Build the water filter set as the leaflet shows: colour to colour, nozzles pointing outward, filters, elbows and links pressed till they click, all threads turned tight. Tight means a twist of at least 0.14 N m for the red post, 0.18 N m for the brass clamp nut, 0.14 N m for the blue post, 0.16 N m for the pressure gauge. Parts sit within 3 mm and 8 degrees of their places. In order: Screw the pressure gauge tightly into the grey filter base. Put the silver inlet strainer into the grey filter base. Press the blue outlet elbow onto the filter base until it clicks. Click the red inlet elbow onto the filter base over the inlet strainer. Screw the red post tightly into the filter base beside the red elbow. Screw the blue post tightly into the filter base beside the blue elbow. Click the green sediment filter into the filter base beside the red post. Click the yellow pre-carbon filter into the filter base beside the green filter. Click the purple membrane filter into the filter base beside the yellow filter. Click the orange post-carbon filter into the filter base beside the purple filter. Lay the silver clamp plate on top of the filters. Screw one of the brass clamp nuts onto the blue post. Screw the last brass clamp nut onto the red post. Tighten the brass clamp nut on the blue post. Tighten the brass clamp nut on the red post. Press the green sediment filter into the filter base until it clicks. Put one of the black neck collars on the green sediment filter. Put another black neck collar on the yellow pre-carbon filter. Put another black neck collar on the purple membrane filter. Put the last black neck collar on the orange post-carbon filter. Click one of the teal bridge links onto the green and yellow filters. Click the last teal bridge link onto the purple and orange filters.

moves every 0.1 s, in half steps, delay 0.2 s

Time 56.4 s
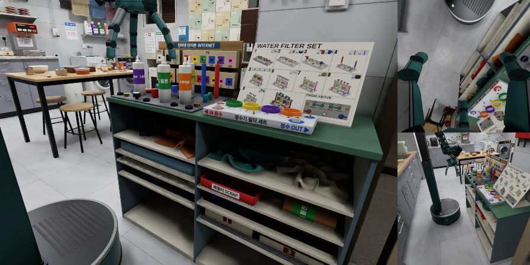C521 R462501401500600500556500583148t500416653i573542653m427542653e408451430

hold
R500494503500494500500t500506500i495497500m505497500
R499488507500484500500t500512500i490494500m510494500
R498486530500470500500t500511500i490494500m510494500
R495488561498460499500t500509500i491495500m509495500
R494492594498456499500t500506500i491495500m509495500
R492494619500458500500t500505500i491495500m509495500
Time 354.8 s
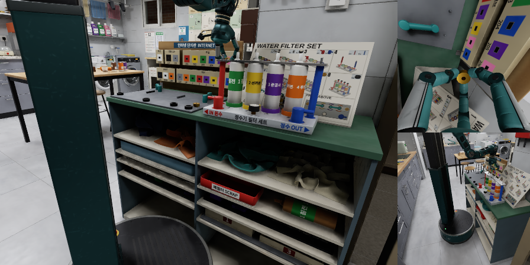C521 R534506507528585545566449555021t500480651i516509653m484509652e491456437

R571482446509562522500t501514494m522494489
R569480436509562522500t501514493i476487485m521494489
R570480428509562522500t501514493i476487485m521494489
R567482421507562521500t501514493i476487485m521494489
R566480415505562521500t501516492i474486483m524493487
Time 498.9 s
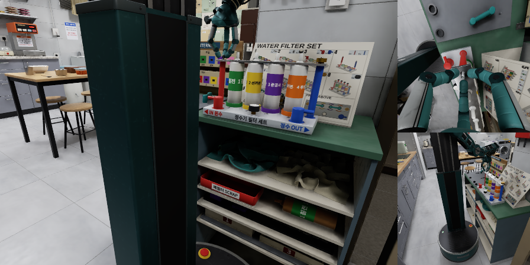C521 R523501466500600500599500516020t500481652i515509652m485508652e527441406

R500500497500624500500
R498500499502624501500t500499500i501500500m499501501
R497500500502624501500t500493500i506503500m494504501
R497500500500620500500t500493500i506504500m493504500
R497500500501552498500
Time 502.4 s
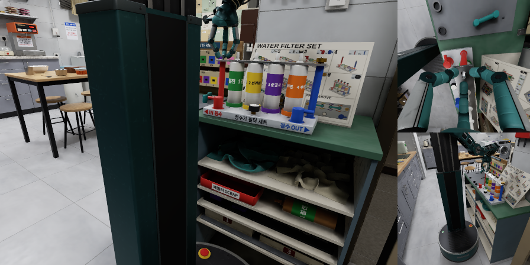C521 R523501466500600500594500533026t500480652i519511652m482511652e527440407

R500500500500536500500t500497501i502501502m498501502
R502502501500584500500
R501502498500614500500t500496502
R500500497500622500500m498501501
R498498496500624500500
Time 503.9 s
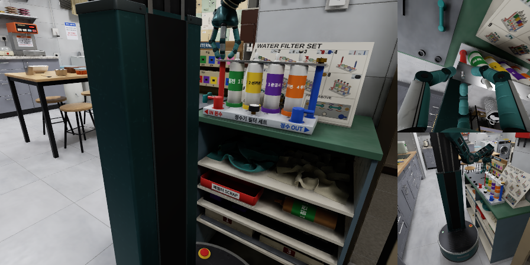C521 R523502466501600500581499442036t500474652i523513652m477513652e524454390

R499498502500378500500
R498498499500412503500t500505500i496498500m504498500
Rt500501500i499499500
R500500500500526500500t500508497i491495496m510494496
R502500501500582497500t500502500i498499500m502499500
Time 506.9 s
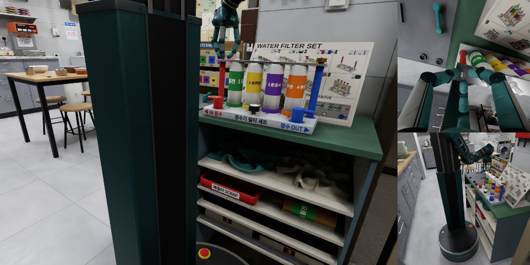C521 R523501466500600499559499419023t500480652i517510652m483510653e523454389

R498500499500458500500
R501500498498396499500
R502500501500378500500
R500500503500376503500
R500500503500376503500t500501500i499499500m501499500
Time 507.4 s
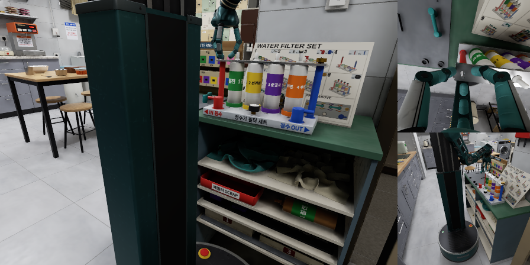C521 R523501466501600500566499425035t500474652i523513652m478513653e522455387

R499500502500374500500t500505500i496497500m505497500
R499498502500378500500
R499498502499412502500t500505500i496497500m505497500
R500498500499460502500t500503499i495497498m505497498
R500500497500490500500t500500501i499500500m501499500
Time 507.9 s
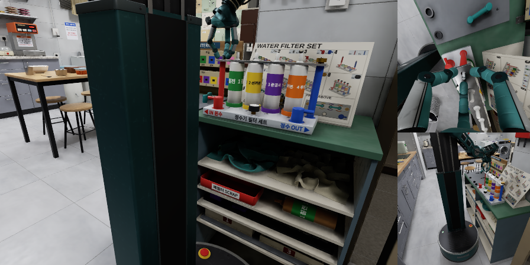C521 R523502466500600500597500524027t500479652i519511653m481511653e527443404

Rt500504498i494497497m506496497
Rt500500501i501501501m499500501
R499498502500502500500i500500501
R500500503500536500500t500499501
R502500501500584500500
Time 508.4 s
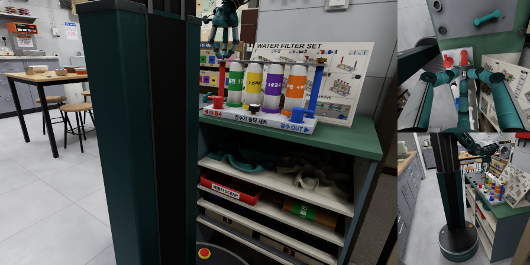C521 R523501466500600500594500533019t500481652i515509651m486508652e527440407

R501502498500616500500
R500500497500624500500
R498500496500624500500
R497500497502622501500i501500500m499501500
R498500499500622500500t500494500i506503500m494503500
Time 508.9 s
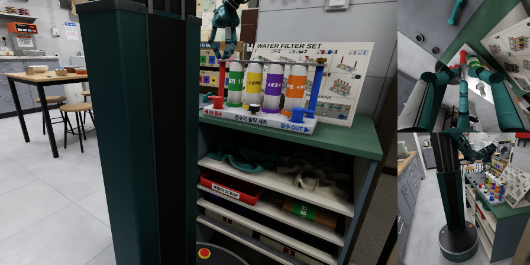C521 R523502466500600499588499452021t500481653i516509653m484509653e526450395

R499500502500620500500t500493500i507504500m494504500
R499500502503554500500
R498500499503458500500
R501500498498396499500
R502500501500378500500
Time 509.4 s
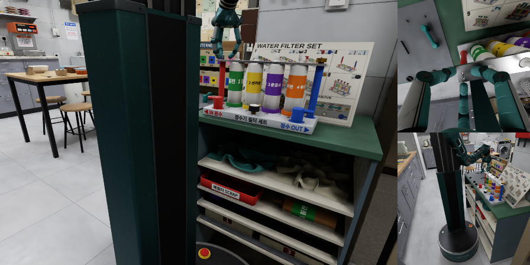C521 R523502466500600500530500405035t500474653i522513653m478513653e520457385

R500500503500376500500
R500500503500376500500
R500498503499374502500
R500498500499376502500
R498498499500412503500
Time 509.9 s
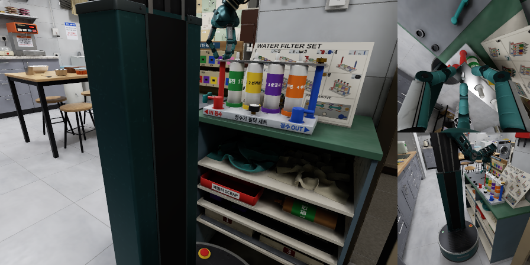C521 R523502466501600500598499483036t500474653i523513653m478513653e526449396

R498498499499460502500
hold
hold
R500500500
hold
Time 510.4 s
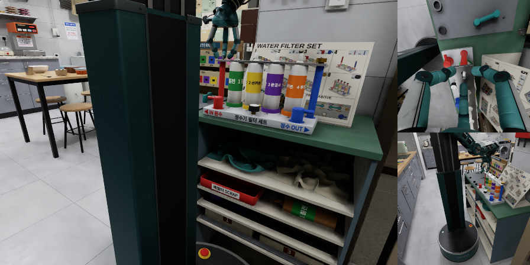C521 R523501466500600500594500533036t500474653i523513653m478513653e527440407

hold
hold
Rt500502500i499499500m502499500
Rt500505500i495497500m505497500
R500500500t500505500
Rt500505500i495497500m504497500
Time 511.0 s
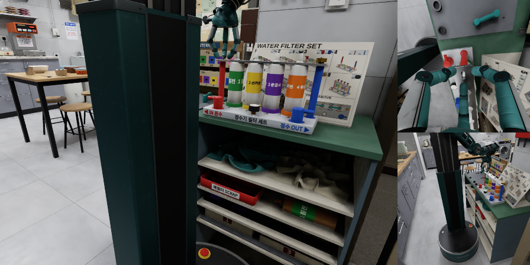C521 R523501466500600500594500533034t500475653i523513653m478513653e527439407

Rt500504499i495497498m506497498
Rt500501500i499499500m501499500
Rt500501500i499500500
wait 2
R500500500501536498500
R500500500501584498500
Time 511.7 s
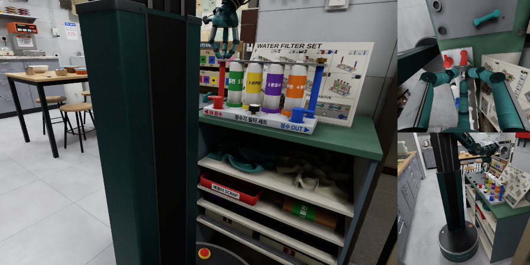C521 R523502466500600500594500533021t500481652i517510652m484509653e527439407

R500500497502614501500
R500500497502622501500
R500500497500624500500
R498500499500624500500t500499500i501500500
R497500500502624501500t500493500i506503500m494503500
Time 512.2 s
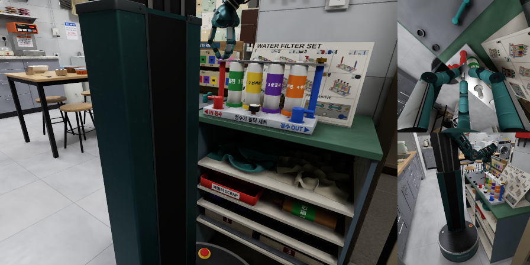C521 R523502466501600500593500463021t500481652i517510652m484509653e526450395

R497500500502620501500t500492500m494504500
R497500500502552501500t500494500i505503500
R498500499500458500500
R501502498498396499500
R502502501500376500500
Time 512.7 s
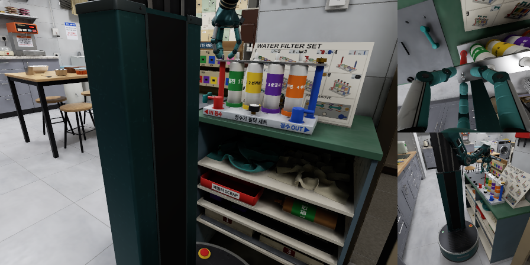C521 R523501466500600500525500403034t500474652i522512652m478512653e520457385

R500500503502374501500
R500498503502376501500t500501500i499500500m502499500
R499498502500376500500t500505500i496498500m505497500
R500498500500378500500
R500498500499412502500t500505500i496498500m504497500
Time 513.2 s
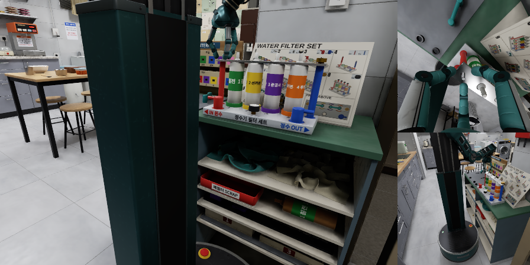C521 R523502466500600500596500472036t500474652i523513652m478513653e526449396

Rt500501500i499499500m502499499
R500500500500526500500t500508497i490494496m510494495
R500500500501582498500t500502500i498499500m501500500
R500500497500616500500t500506498i492496497m508496497
R500498497500624500500t500498501i503502502m496502502
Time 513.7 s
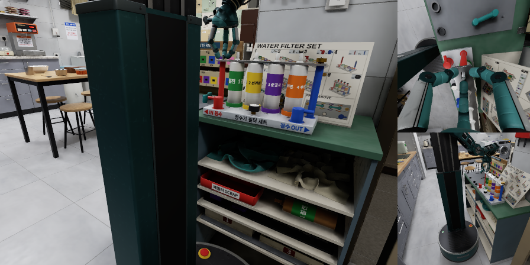C521 R523502466500600500597500525022t500480652i517510652m485509651e527441406

R500500497500624500500t500498501
R498500499502624501500t500496502m494503502
R497500500502624501500t500492501i507504501m492505501
R497500500500620500500t500492500i507504500
R497500500500552500500m495503500
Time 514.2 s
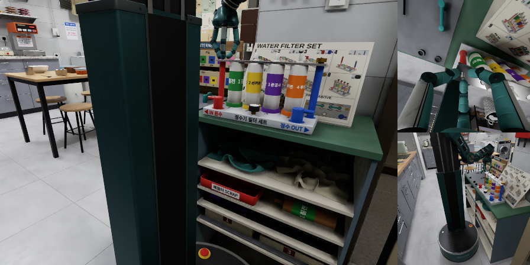C521 R523502466500600500567499426021t500481652i516509652m484509652e523454389

R498500499500456500500
R501502498500396500500
R502502501502378501500
R500500503502376501500
R500498503500376500500t500501500i499500500m501500500
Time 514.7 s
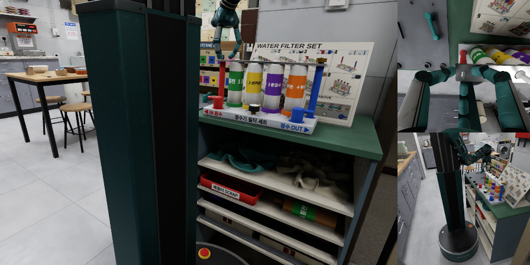C521 R523502466501600499558499418036t500473652i523513652m478513652e522455387

R500498503500376500500t500505500i496498500m504498500
R499498502500378500500
R498498499499412502500t500505500i496498500m504498500
R498498499499458502500t500502500m501499500
Rt500507497i491495496m509495496
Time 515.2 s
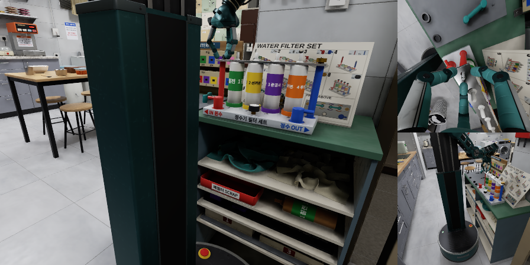C521 R523502466501600500599499516030t500477652i521512652m480512652e527443404

Rt500502500i498499500m502499500
R500500500500504500500t500506497i492495496m508495496
R502500501500536500500t500497501i502501501m498501501
R502500501500584500500t500506498i492495496m508495496
R501500498500614500500t500497502i503502502m497502502
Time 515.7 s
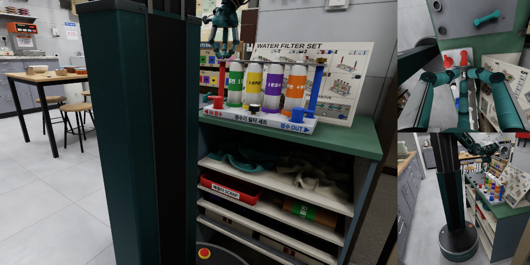C521 R523502466500600500594500533017t500483651i514508651m486508651e527440407

R500500497500624500500t500505498i494496497m506496497
R500500497500624500500t500496502i506503503m494503503
R497500497500624500500t500496502i506503503m494503503
R497500500501624498500t500489502i512507503m488507503
R497500500501620498500t500491501
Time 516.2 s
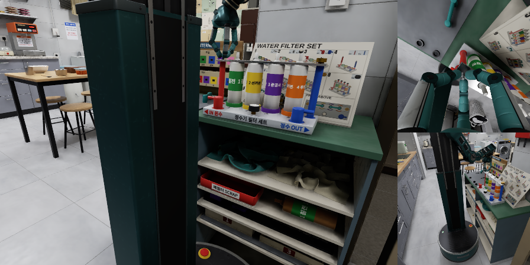C521 R523502466500600499582499443010t500485650i511506649m490506649e525452392

R497500500502552501500t500494500
R498500499502456501500
R501502498500396500500
R502502501500378500500
R500500503500376500500
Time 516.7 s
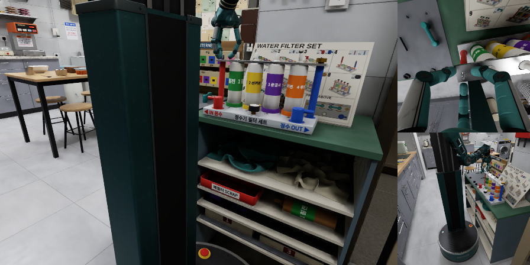C521 R523502466500600500539500408035t500474653i522513652m478513652e521456386

R500498503500376500500
R500498503500376500500
R500498500499378502500
R498498499500410503500
R497498500500458503500
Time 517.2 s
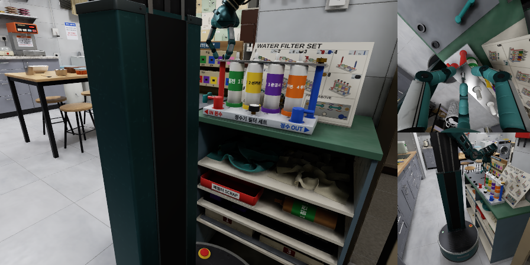C521 R523502466501600500600499494036t500474652i523513652m478513652e527446400

R500500500
hold
hold
hold
hold
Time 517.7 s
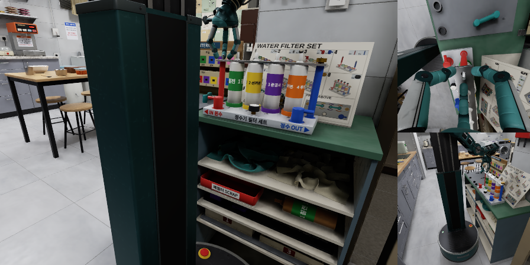C521 R523502466499600500594501534036t500474652i523513652m478513652e527440407

E503500
E516502
E540504
E570506
E600509
E627511
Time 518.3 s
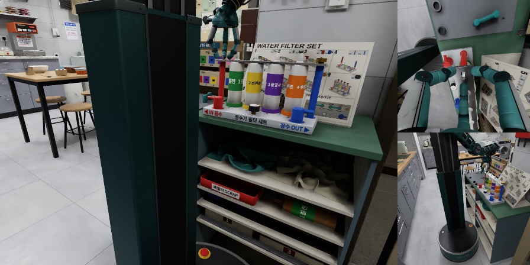C521 R523502466499600500594500533036t500474652i523513652m478513652e527440407

E648514
E663515
E670516
E670516
E662515
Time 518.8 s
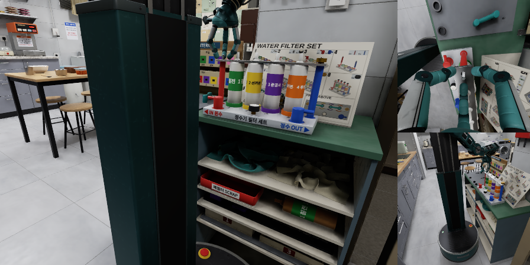C521 R523502466499600500594500533036t500474652i523513652m478513652e527440407

E647513
E625511
E598509
E566506
hold
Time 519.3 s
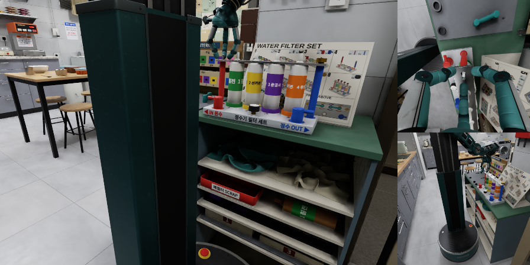C521 R523502466499600500594500533036t500474652i523513652m478513652e527440407

hold
hold
hold
hold
hold
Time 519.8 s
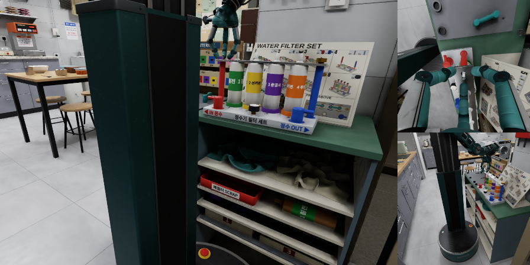C521 R523502466499600500594500533036t500474652i523513652m478513652e527440407

hold
R500488500500518500500
R500476500500534500500
R499468498500540500500
R500466497500538500500
R495474494501526502500
R491486489502510506500t500497500i502501500m497502500
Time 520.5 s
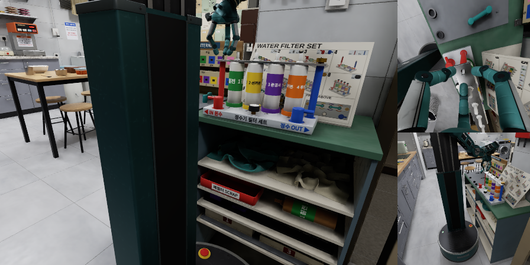C521 R523498466500600500599500515036t500474652i523513652m478513652e527443404

R483492478503502510500t500492500i507504500m492504500
R475488469507502515500t500487500i512507500m488507500
R465484456509502521500t500484500i515509500m486508500
R460480450510502525500t500483500i516509500m484509500
R457478445509504528500t500482500i516509500m484509500
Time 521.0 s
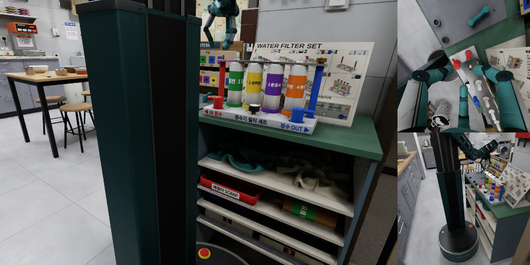C521 R519493462493600503600507503050t500466653i528516652m471517652e527449397

R454478445509504528500t500482500i516509500m484509500
R455478446509504528500t500487500i512507500m488507500
R458480449508504527500
R464482454507502522500
R470486462505502519500
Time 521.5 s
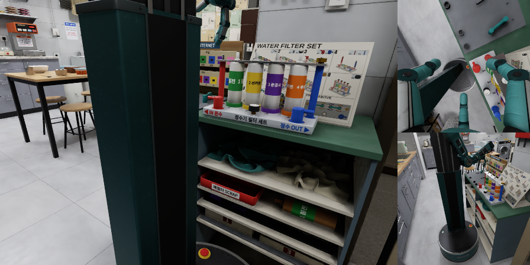C521 R507487448470594513595530501104t500439653i552530653m448530653e525458381

R477490475504502515500
R486494486503500510500
R495498494
R499500498
hold
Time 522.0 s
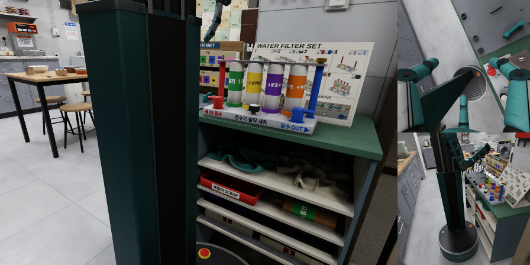C521 R500483440456588519590545501109t500437653i554531653m446531653e523462370

hold
hold
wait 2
R500496500498502494500
R499496498495504484500
R499508498494508469500
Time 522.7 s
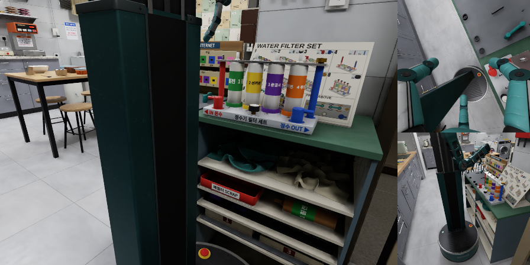C521 R499483440455588519589545502109t500437653i554531653m446531653e523462370

R498524497497510457500
R497526492509514450500
R497520490520514448500
R500518490531514458500
R501520492535512470500
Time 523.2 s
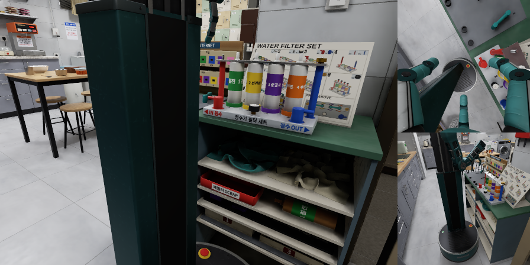C521 R500487439485597520598517494110t500437653i555531653m445531653e518463368

R501522492528510483500
R502520496518508494500
R502514499509506498500
hold
hold
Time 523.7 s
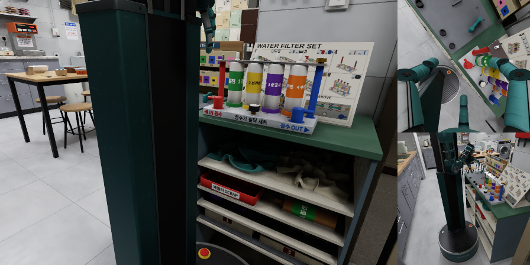C521 R501492438511590542599496484110t500437653i555531653m445531653e515466351

hold
R500500500
hold
hold
R512488493
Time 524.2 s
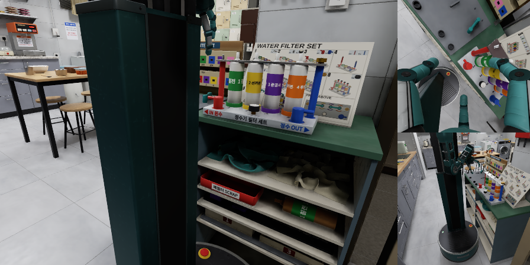C521 R501493438511589543598496483110t500437653i555531653m445531653e515466349

R530478484498502501500
R558478467495512507500
R581482454490522513500
R599486442488534517500
R608488433486542518500
